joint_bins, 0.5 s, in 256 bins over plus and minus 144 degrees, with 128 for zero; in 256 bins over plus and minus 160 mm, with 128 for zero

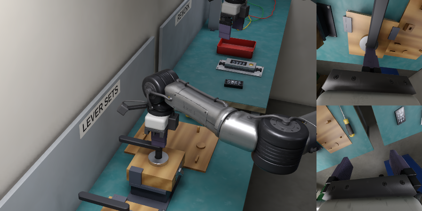R joints 114 8 -92 78 113 -96 71, 518 41 313, 0 0 -100, 0 -100 0, 94. L joints 116 76 -115 91 96 -91 28, 479 548 166, 1 0 -100, 25 -97 0, 0. Torso joints 247. Camera -11 1336 861, 45 -72 -53, -84 -55 3

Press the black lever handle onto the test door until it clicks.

128 128 128 127 128 128 128 255 131 128 128 127 129 126 127 0 128
